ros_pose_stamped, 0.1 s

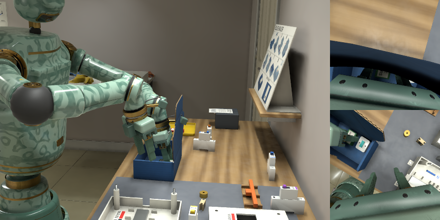R 506 -193 131, 19 18 -97, 67 -74 -1, 50. L 553 20 22, 24 -2 -97, -4 -100 1, 50. Base. Camera 679 -1213 533, -11 96 -25, 99 12 1
right_pose: {position: {x: 0.5058, y: -0.1931, z: 0.1310}, orientation: {x: -0.925, y: -0.355, z: -0.122, w: 0.050}}
right_gripper: {position: 0.0500}
left_pose: {position: {x: 0.5525, y: 0.0198, z: 0.0217}, orientation: {x: 0.992, y: -0.019, z: 0.123, w: 0.006}}
left_gripper: {position: 0.0499}
base: {forward: 0.0000, left: 0.0000, turn_left: 0.000}

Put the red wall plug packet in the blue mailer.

right_pose: {position: {x: 0.5058, y: -0.1930, z: 0.1309}, orientation: {x: -0.925, y: -0.355, z: -0.122, w: 0.050}}
left_pose: {position: {x: 0.5530, y: 0.0197, z: 0.0271}, orientation: {x: 0.992, y: -0.020, z: 0.124, w: 0.007}}
base: {forward: 0.0000, left: -0.0001, turn_left: -0.001}
